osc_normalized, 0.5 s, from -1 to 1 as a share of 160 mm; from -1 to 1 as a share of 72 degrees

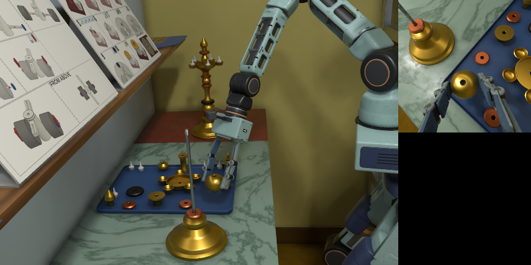R 467 181 81, 21 45 -87, 91 -41 1, 56. Base. Camera 110 1185 630, 34 -87 -36, -94 -34 -7

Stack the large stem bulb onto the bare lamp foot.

[-0.003, 0.076, 0.782, 0.000, 0.000, 0.000, 0.32, 0.000, 0.000, 0.000]
